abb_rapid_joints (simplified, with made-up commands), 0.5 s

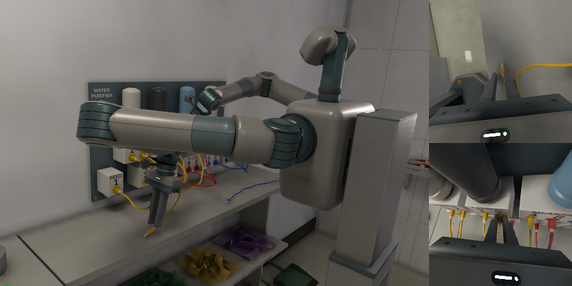R joints 104 16 -101 108 -112 65 -75, 645 79 221, 50 28 -82, 1 -95 -31, 14. L joints 99 51 -119 129 -102 82 -10, 460 312 46, -1 23 -97, 100 2 0, 21. Torso joints 728. Camera -341 969 590, 63 -74 -25, -75 -66 6
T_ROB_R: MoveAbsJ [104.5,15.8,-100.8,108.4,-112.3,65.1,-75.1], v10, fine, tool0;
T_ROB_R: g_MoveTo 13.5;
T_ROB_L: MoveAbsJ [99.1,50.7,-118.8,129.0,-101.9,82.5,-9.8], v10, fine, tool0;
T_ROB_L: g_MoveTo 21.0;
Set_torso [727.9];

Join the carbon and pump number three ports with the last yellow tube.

T_ROB_R: MoveAbsJ [104.6,15.9,-100.7,108.7,-111.6,65.2,-75.3], v10, fine, tool0;
T_ROB_R: g_MoveTo 0.0;
T_ROB_L: MoveAbsJ [96.3,50.9,-119.5,126.7,-105.2,80.5,-11.3], v60, fine, tool0;
